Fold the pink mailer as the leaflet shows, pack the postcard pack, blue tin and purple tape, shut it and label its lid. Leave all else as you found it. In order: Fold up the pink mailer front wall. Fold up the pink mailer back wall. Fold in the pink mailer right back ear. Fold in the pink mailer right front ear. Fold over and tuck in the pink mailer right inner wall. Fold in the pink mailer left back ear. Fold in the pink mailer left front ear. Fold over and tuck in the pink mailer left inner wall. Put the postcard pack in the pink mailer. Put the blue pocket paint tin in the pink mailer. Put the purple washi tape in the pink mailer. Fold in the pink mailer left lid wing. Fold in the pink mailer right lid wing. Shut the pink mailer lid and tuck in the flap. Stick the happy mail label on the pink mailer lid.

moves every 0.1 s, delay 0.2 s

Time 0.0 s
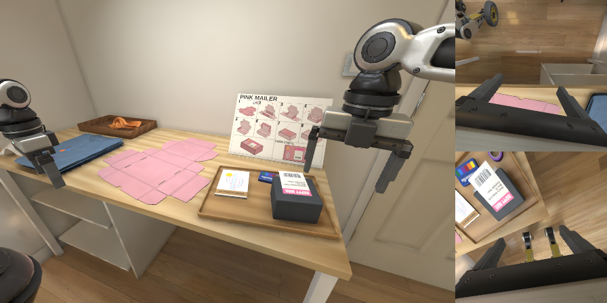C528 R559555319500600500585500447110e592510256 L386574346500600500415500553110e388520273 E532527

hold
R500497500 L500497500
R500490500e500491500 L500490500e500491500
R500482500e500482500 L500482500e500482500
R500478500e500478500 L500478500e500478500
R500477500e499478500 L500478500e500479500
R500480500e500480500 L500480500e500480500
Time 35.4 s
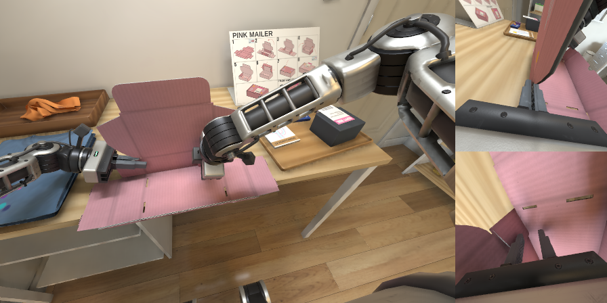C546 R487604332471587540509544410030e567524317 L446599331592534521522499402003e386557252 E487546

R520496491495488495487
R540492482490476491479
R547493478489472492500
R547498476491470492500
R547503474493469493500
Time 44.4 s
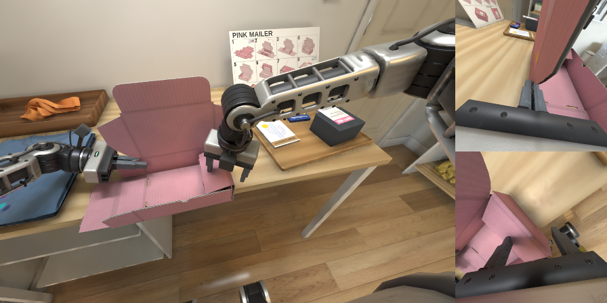C546 R503597320488598513597514483070e580525315 L446599331592534521522499402003e386556252 E487546

R488508517518488501492
R490512517519496499500
R494516517520500497492
R497517514517501496500
R497518511513500497495e480510504
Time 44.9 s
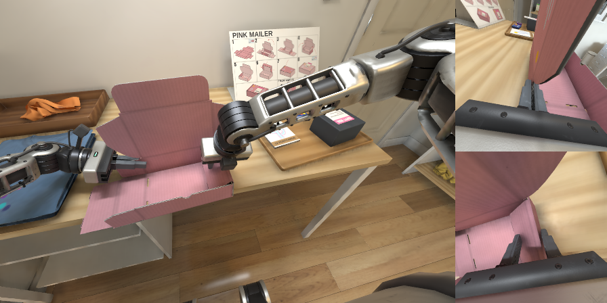C546 R497600330481591538596511524040e576527316 L446599331591534522523500403003e386556252 E487546

R499513508508500498500
R500507503503500500489
R503505502
R505505502500502499490
R505504502500502498490
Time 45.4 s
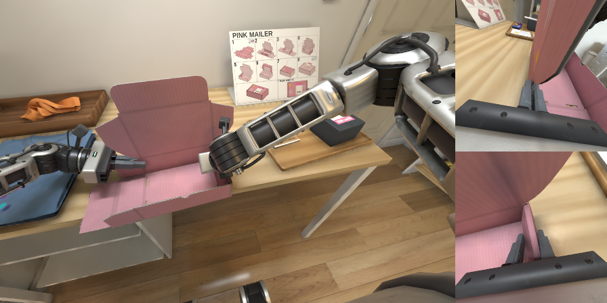C546 R497606335484582556597501526025e569530317 L445599331591534522524500403003e386556252 E487546

R505504503500501498490
R504504502500501498490
R503505502499502497491
R502508501
R501511501
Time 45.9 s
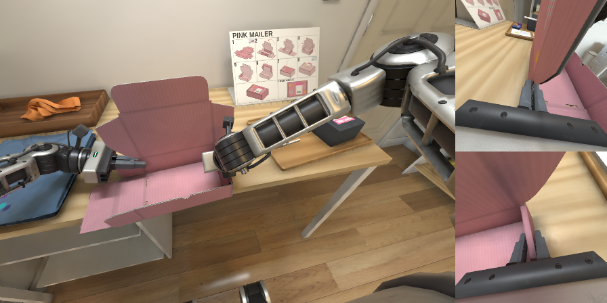C546 R498605336483581556596502526016e572530317 L445599331591534522524500403003e386556252 E487546

R501514501
R501517501499501498495
R501518501
R500517500
R500512500
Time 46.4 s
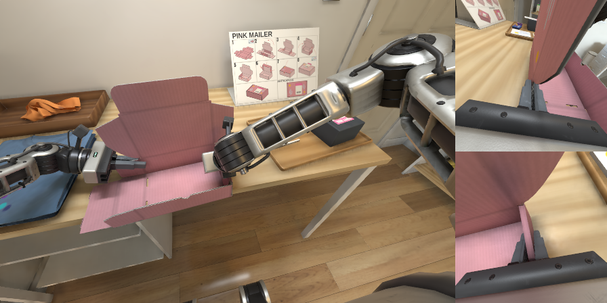C546 R499606336484581556596501526011e571530318 L445599332591534523524500403003e386557252 E487546

R500507500499502499494
R500504500
R499502500499502499495
R499502500499502500500
hold
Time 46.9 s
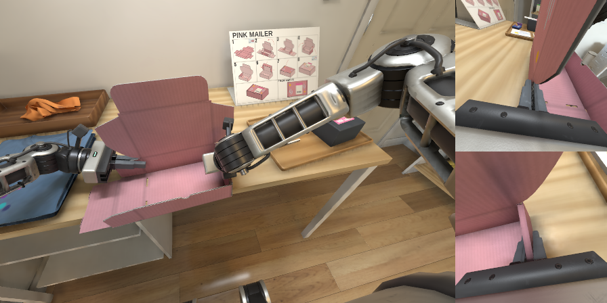C546 R499607336485582556596500527009e571530317 L445599331591534522524500403003e386556252 E487546

hold
R499501500500501500531
R499499500499500500535
R495494501496499501500
R490489503494499503488
R492497504499500501500
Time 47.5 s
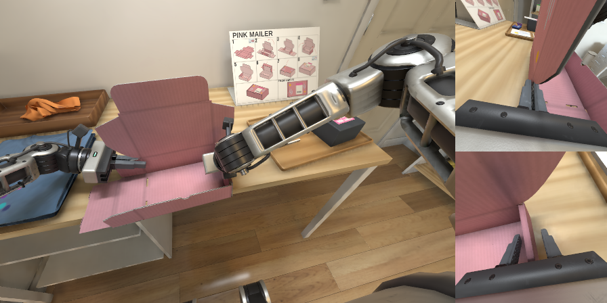C546 R499606336484582555596500527044e571530317 L445599331591534522523500403003e386556252 E487546

R496508504504500498495
R499509502504500498500
R501507501501500500489
R503503501
R502502500499499500491
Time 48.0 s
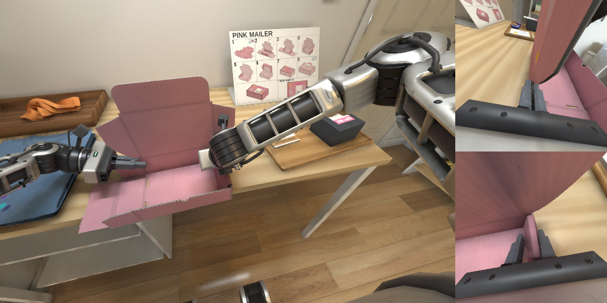C546 R496606338484582555596500528029e569530317 L445599331592534521523500403003e386556252 E487546

R503501500
R501501500500499500495
hold
R499502499
R499505499
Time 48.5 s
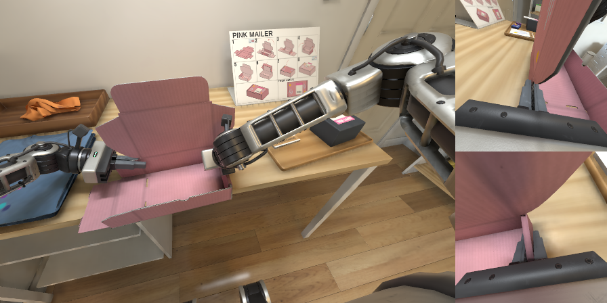C546 R498606338484582555596500527010e571530317 L445599331592534521523500403003e386556252 E487546

R499508499
R499511499
R499514499
R500515499
hold
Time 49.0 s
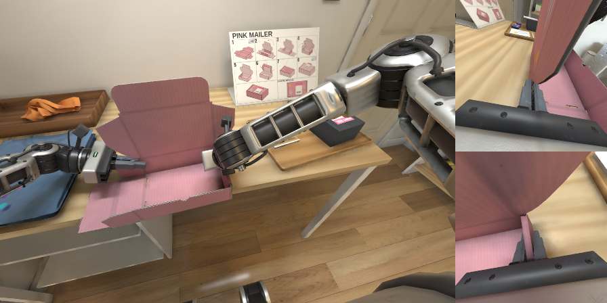C546 R498607339484581556596500527010e571530318 L445599331591534522523500403003e386557252 E487546

R500510499
R500506499498499499495
R499504499498499500495
R499502499499499500495
hold
hold
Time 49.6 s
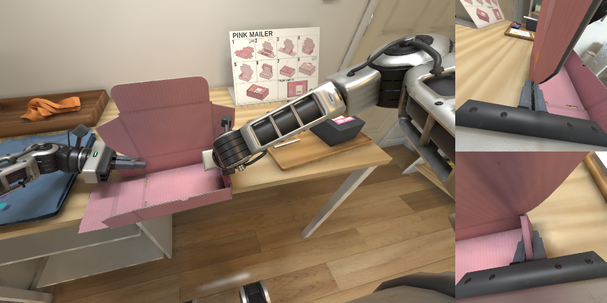C546 R498607339485581556596500527009e571530317 L445599331592534521523500403003e386556252 E487546

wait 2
R499502499499498500509
R499503499
R499505499
R499506499
R499508499
R499510499
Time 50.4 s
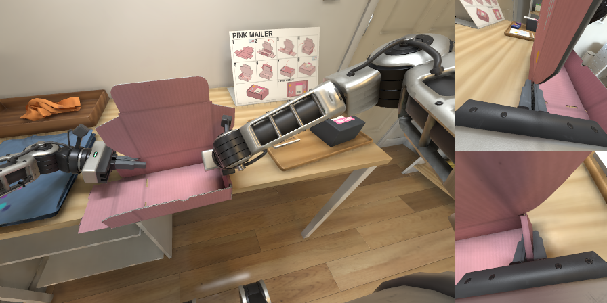C546 R498607339485582556596499527010e571530317 L445599331592534521523500403003e386556252 E487546

R499512499500499501509
R499512499
R499512499
R499512499
hold
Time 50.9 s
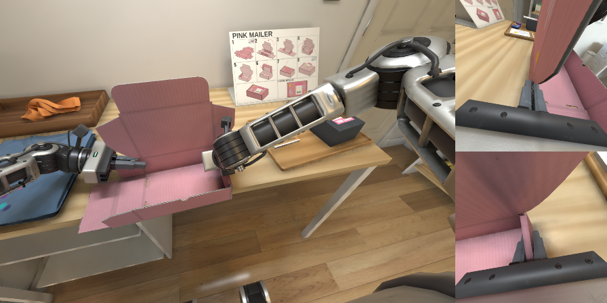C546 R498608339485582555596500527010e571531318 L445599331591534521523500403003e386556252 E487546

hold
hold
hold
hold
L500501501500500500500
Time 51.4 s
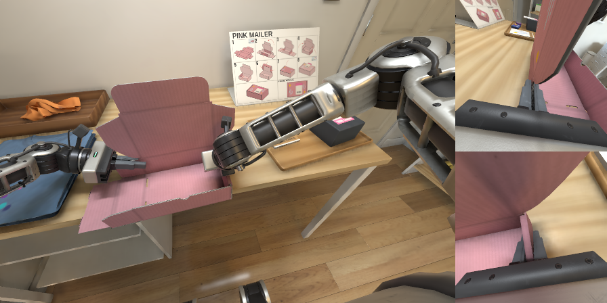C546 R498608339485582555596500527010e571531318 L445599331591534521523500403003e386556252 E487546

hold
hold
hold
R499508500501499501490 L500500501500501500528
R500505500 L497500500500500501538
R499503500 L483499497500497506500
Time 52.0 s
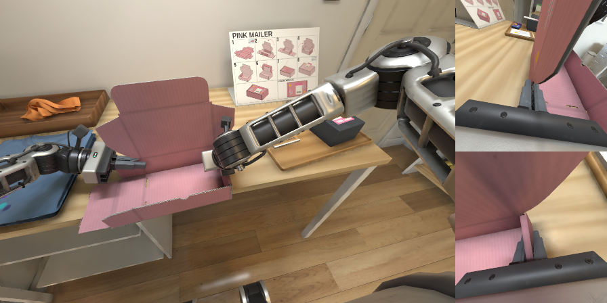C546 R498608339485582555596500527010e570531318 L445599331591534522523500403003e386557252 E487546

R499500500 L466500493500492513533
L456506486499489522500
L461508479499489527500
L486508475500491527500
L504506474500492526500
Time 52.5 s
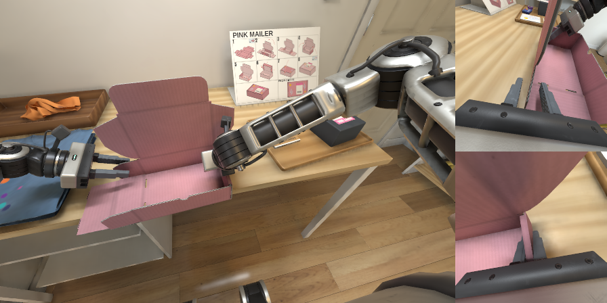C546 R498607338484582555596500528009e571531317 L433600326578554532534505406036e380550243 E487546

L514503478499495525500e496478492
R501500500500500500500 L518501484498497524496e500481508
L521502489497498523500
L525502494497499521496
L526502500498498519500
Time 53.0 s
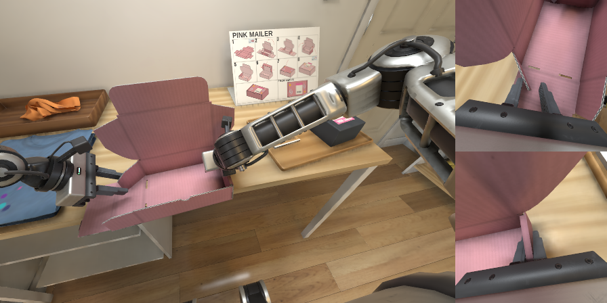C546 R498607338484582555596500529009e571530317 L437602314541583537537522410032e376537234 E487546

L526501505500498516500
L525501511503498512500
R499500500 L524501516506498508500
L520501520507498505500e519501530
L514501522508498503500
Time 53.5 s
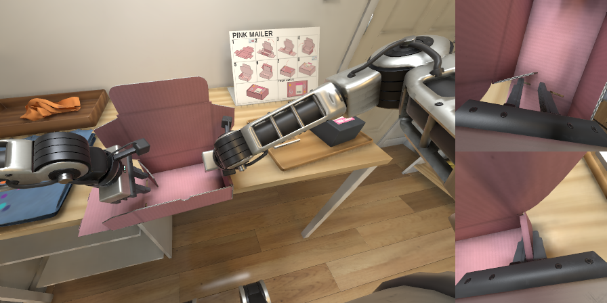C546 R498607338484582555596500528009e571530317 L451603317513591539532534412030e384535255 E487546

L508501519506499501500
L503501513504499500500
L501500507
L499500501500501500487
L489497486494509501500
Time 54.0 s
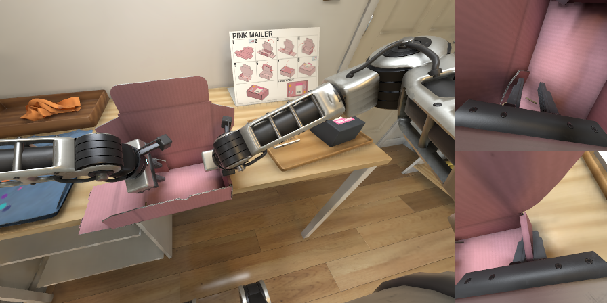C546 R498608338485582555596500527009e571531317 L456604326508587549533544417030e390537266 E487546

L477493468488520503484
L470492460487527503500
L469495459488529503500
L469499460491530502500
L468502462493531502493
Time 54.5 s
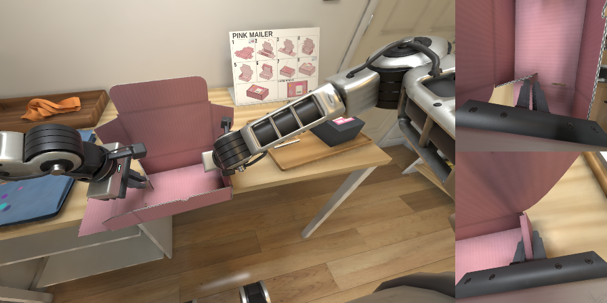C546 R498608338484582555596500528009e571531317 L446601313517594531504531405007e383532254 E487546

L467503462493531503500
L468503462494530503500
L482505458496521501500
L501506453
L516506465
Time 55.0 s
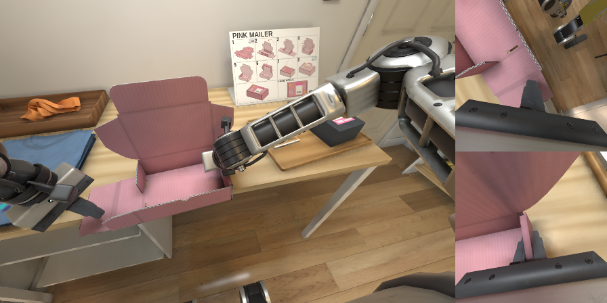C546 R498608338484582555596500528009e571531317 L429602292523597509451520415000e376532232 E487546

L525505485
L525505501
Re500500499 L519503510e503495530
L506502520500500501500
L493501529501500502500
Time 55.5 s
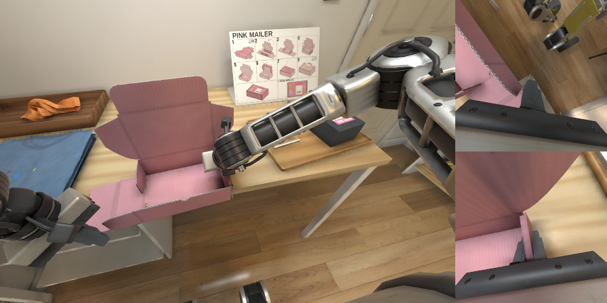C546 R498608338484582555596500528009e571530317 L439604281524597507448518417000e375534227 E487546

L494502534501500502500
L501502537501499503500
L509502534
L516502527501500501500
L522501521
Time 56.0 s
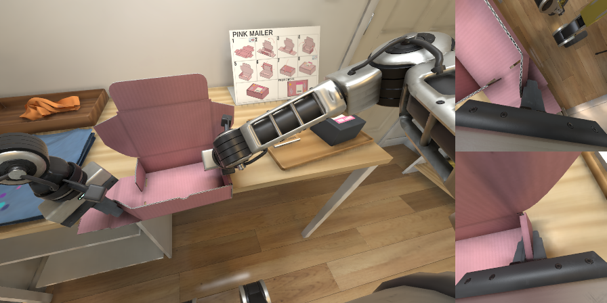C546 R498607338484582555596500527009e571529317 L439604298519598508448517416000e379531243 E487546

L527500516501500501500
L531500508500500502500
L532500500500500502500
L527500494e514497519
L521500490500500500500e509496512
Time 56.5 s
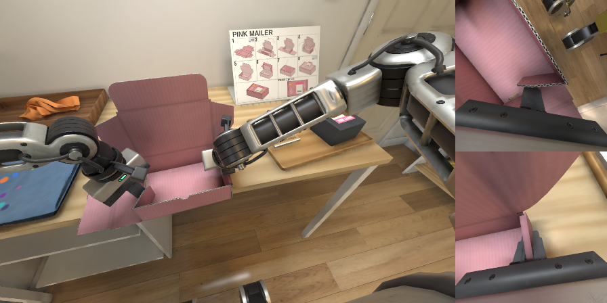C546 R498607338484582555596500528009e571529317 L453605307517598508447516417000e387530260 E487546

L514500491
L509500492
L505500495
L500499498
L477496504502500498500
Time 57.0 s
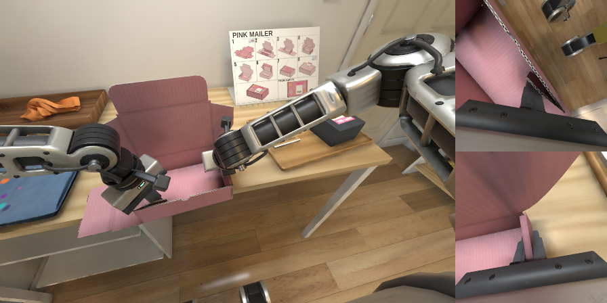C546 R498607338483582554596500529009e571530317 L462606302516598508447515417000e392530267 E487546

L449492510505499494500
L439490506507500491500
L446490498508502490500
L467493496506502493500
L488498498
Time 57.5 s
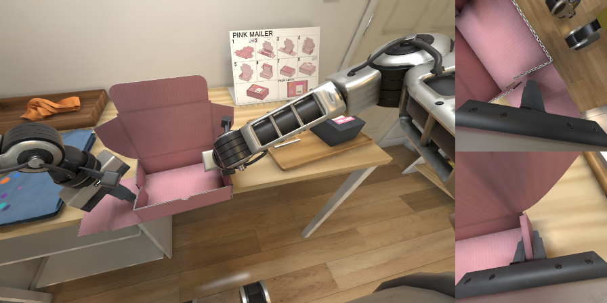C546 R498607338484582555596500528009e571530317 L442602305526595516449528418000e381531249 E487546

hold
hold
L500500500
hold
L498500499
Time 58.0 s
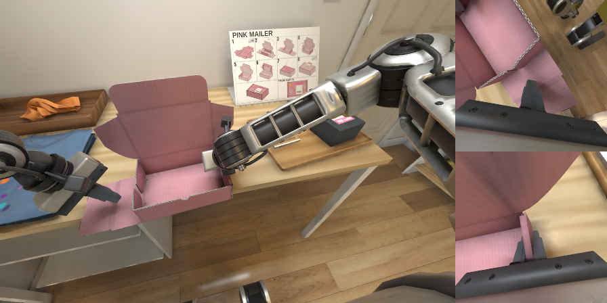C546 R498607338484582555596500528009e571530317 L436601304530593519450533420000e377532237 E487546

L483501486503500494500
L466502470507500486500
L456503465509500484500
L454505468509501485500
L455512474509502487500
L459521479508502489500
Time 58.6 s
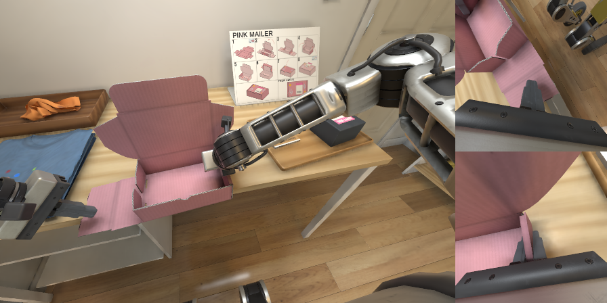C546 R498607338484582555596500528009e571530317 L423602294545585527456547423000e375535213 E487546

L477528488505501494500
L496530497502501498500
L508520503
L513507505
L520499506
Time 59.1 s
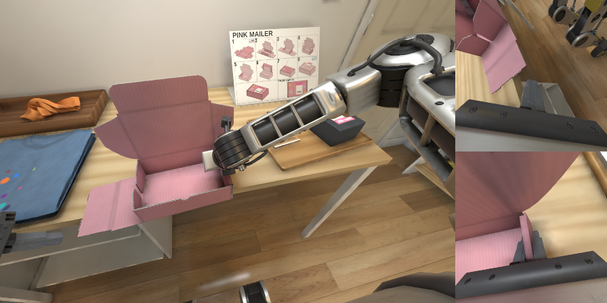C546 R498607338484582555596500528009e571530317 L407613284559573535464562431000e377536203 E487546

L523497507
L516491506
L507484503
L509479506503503501500
L515478511506507503500
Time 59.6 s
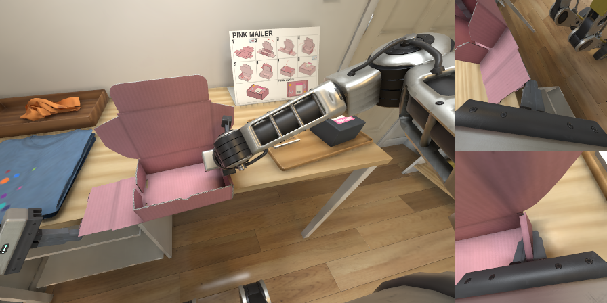C546 R498607338484582555596499528009e571530317 L416613287558573535464562430000e376536206 E487546

L518475517507509505500
L517471522507510506500
L517470527508512508500
Re500500499 L519471530509513510500e497493531
Re501500499 L528472525509513512500e498490533
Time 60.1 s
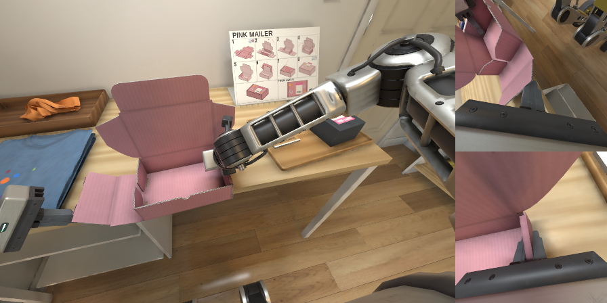C546 R499607339485582555597499526009e571530317 L423600294557574535451565442000e376536209 E487546

L537474518509513514500e501488534
L539480518508513516500
L534486523507512517515
L525492523506507514500
L515496520505501510525
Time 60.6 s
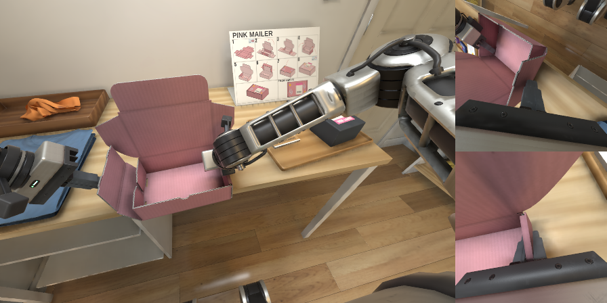C546 R498607338485582555596500527009e571530317 L439586306547582533424556468000e375530228 E487546

L508505514505497510500
L506513509505496512518
L503517506505496512500
L501518505506496511500
L499519505505497511500
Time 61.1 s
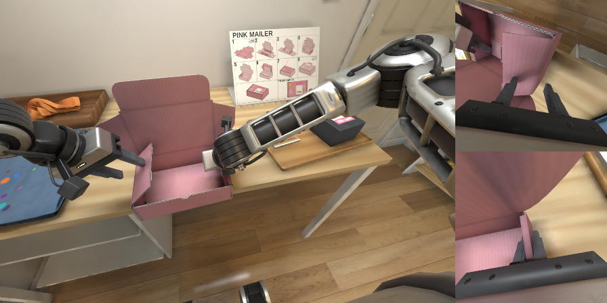C546 R498607338484582554596500528009e571530317 L447587315527588540411539475058e380525246 E487546

L498517505503498513496
L498517505503498514500
L498518505504498515488
L499519505504498515500e519504529
L498520506504499513489
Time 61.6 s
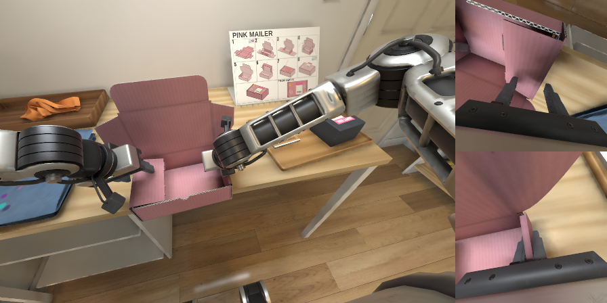C546 R498607338485583554596500527009e571530317 L447596318504587549406520473055e385526257 E487546

L498519506503500510500
L497518505502500507496
L496513503501500504500
L496506502501500501490
L495503501
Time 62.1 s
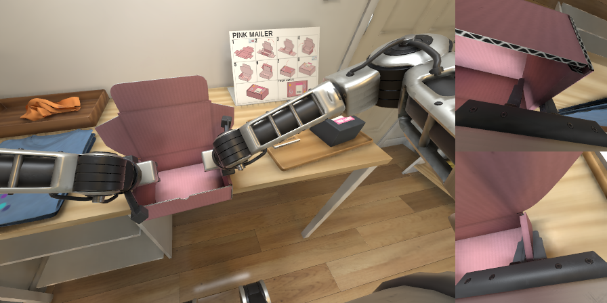C546 R498607338484583554596500528009e571530317 L447605321485582555404501472029e393530269 E487546

L494503500499499501490
L493502499499499502490
L494502499499499502490
L495503500499499502491
hold
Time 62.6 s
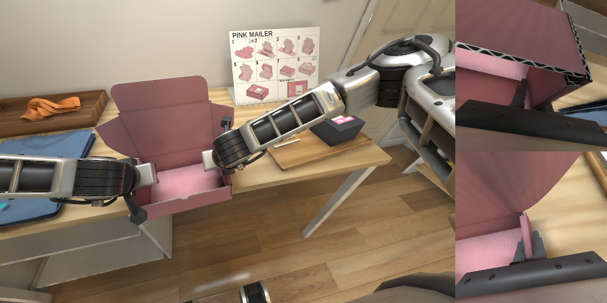C546 R498608338485583554596500527009e570530317 L445606321486581556404502473018e392531267 E487546

hold
L498505500
L498506500
L498508500
L498511500
L498513500
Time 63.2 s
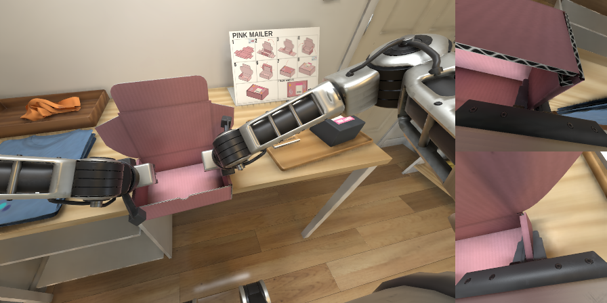C546 R498608338485583554596500527009e570530317 L445606321485581556404501473012e392531267 E487546

L498514500498499500509
L498513500498500500497
L498512500
L498512501
hold
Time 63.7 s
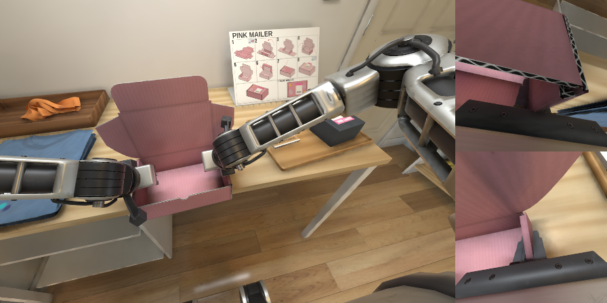C546 R498608338485583554596500527009e570530318 L445607321485582555404501473011e392532268 E487546

hold
L498507501500499501495
L498502501
L498498501
L499495501
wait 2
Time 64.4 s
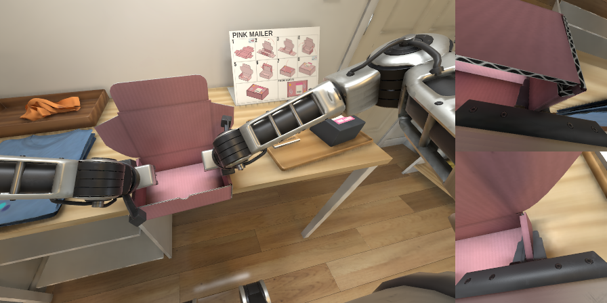C546 R498607338484582555596500527009e571530317 L444607321484582555404500472009e392531267 E487546

L500499501
R500501499
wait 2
L500501500500500499509
L500503500
L500505500
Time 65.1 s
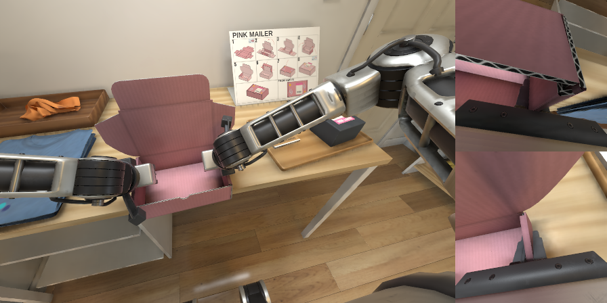C546 R498607338484582555596501527009e571530317 L444606321483582555404499472009e392531268 E487546

L500506500
L499506501
L499508501
L499509500
L499511500501499500509
